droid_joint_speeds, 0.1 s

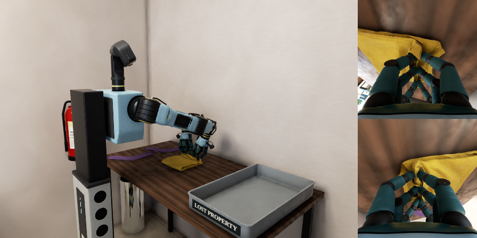R joints 70 12 -81 48 92 -82 -145, 543 -54 46, -21 26 -94, -98 0 22, 1, tips 18 -11 130, 19 6 133, -19 7 132, -19 -4 132. L joints 71 11 -83 47 -87 81 35, 541 50 45, -22 -25 -94, 97 0 -22, 1, tips 18 12 131, 19 -5 131, -19 -6 131, -19 4 132. Torso joints 737. Base. Camera -483 -1104 562, 63 75 -18, 77 -64 0

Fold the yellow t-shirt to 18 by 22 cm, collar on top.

[0.02, 0.00, -0.02, 0.04, -0.06, 0.04, -0.05, 0.84, 0.000, -0.042, 0.008, 0.000, 0.061, 0.009, 0.000, 0.064, 0.008, 0.000, -0.062, 0.008, 0.01, -0.05, 0.01, -0.12, 0.01, 0.01, -0.07, 0.83, 0.000, 0.038, 0.008, 0.000, -0.056, 0.009, 0.000, -0.063, 0.017, 0.000, 0.072, 0.006, 0.000, 0.000, 0.000, 0.00]
